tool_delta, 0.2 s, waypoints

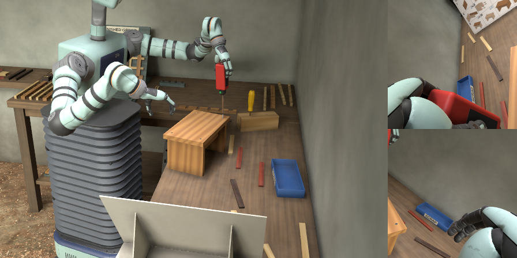R -100 559 1378, 15 93 34, 99 -16 0, 53, tips 13 7 105, 18 72 106, 4 72 105. L 132 539 1752, 10 99 4, -46 1 89, 29, tips 33 -18 102, 14 -63 105, 3 -57 103. Base. Camera 893, 1 41 91, 100 -2 0

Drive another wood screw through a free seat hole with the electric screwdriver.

R499502501500500500501t500500500m500501500 L499499512499500500486t485470491i503521494m500505499 B500500500
